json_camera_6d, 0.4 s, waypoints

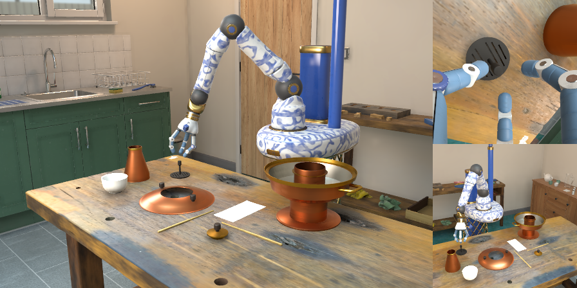R -156 33 1909, -34 94 11, -77 -34 54, 44, tips 0 -30 146, 26 15 147, -26 15 147. Base. Camera 1363, -2 -97 -24
{"arm": {"position": [-0.156, 0.033, 1.909], "rotation": [-0.537, -0.098, -0.838, -0.774, -0.339, 0.535], "gripper": 0.044, "thumb": [0.000, -0.030, 0.146], "index": [0.026, 0.015, 0.147], "middle": [-0.026, 0.015, 0.147]}, "base": [0.000, 0.000, 0.000]}

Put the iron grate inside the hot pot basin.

{"arm": {"position": [-0.155, 0.037, 1.915], "rotation": [-0.560, -0.085, -0.824, -0.766, -0.327, 0.554], "gripper": 0.044, "thumb": [0.000, -0.030, 0.146], "index": [0.026, 0.015, 0.147], "middle": [-0.026, 0.015, 0.147]}, "base": [0.000, 0.000, 0.000]}
